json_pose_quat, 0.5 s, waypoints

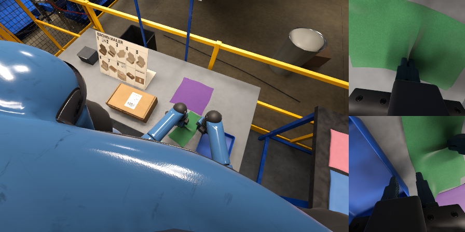R 392 -21 66, 0 9 -100, 32 94 9, 36. L 389 106 18, -1 -11 -99, -100 6 0, 2. Base. Camera 84 24 896, 36 17 -92, 42 -91 0
{"right": {"position": [0.392, -0.021, 0.066], "rotation": [0.007, -0.164, -0.986, -0.044], "gripper": 0.036}, "left": {"position": [0.389, 0.106, 0.018], "rotation": [0.040, 0.685, -0.727, 0.038], "gripper": 0.002}, "base": [0.000, 0.000, 0.000]}

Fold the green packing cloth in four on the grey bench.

{"right": {"position": [0.394, -0.022, 0.066], "rotation": [0.001, -0.022, -0.999, -0.048]}, "left": {"position": [0.391, 0.100, 0.017], "rotation": [0.042, 0.678, -0.733, 0.041], "gripper": 0.000}}
